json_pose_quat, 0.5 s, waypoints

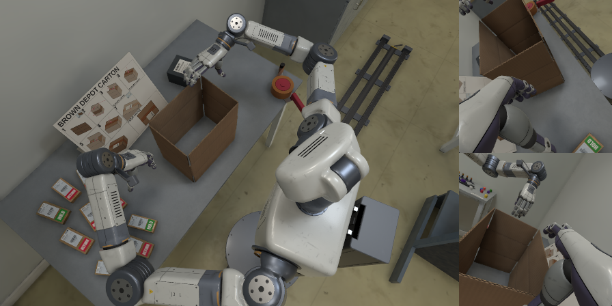R 494 -349 331, 3 45 -89, 40 81 43, 96, tips 15 -37 106, 21 130 107, 4 131 108, -13 131 104, -30 123 86. L 541 61 295, -7 21 -97, 15 97 20, 92, tips 15 7 125, 21 -100 126, 4 -100 125, -13 -101 122, -28 -100 105. Base. Camera 174 244 1227, 13 -37 -92, -92 -40 3
{"right": {"position": [0.494, -0.349, 0.331], "rotation": [0.034, -0.203, -0.951, -0.231], "gripper": 0.096, "thumb": [0.015, -0.037, 0.106], "index": [0.021, 0.130, 0.107], "middle": [0.004, 0.131, 0.108], "ring": [-0.013, 0.131, 0.104], "little": [-0.030, 0.123, 0.086]}, "left": {"position": [0.541, 0.061, 0.295], "rotation": [0.042, -0.071, -0.991, -0.105], "gripper": 0.092, "thumb": [0.015, 0.007, 0.125], "index": [0.021, -0.100, 0.126], "middle": [0.004, -0.100, 0.125], "ring": [-0.013, -0.101, 0.122], "little": [-0.028, -0.100, 0.105]}, "base": [0.000, 0.000, 0.000]}

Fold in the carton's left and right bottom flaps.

{"right": {"position": [0.493, -0.325, 0.311], "rotation": [-0.032, -0.137, -0.962, -0.233], "thumb": [0.016, -0.036, 0.106], "little": [-0.030, 0.125, 0.083]}, "left": {"position": [0.535, 0.049, 0.275], "rotation": [-0.012, -0.138, -0.986, -0.089], "index": [0.021, -0.101, 0.126], "ring": [-0.012, -0.102, 0.122]}, "base": [0.000, -0.001, 0.000]}
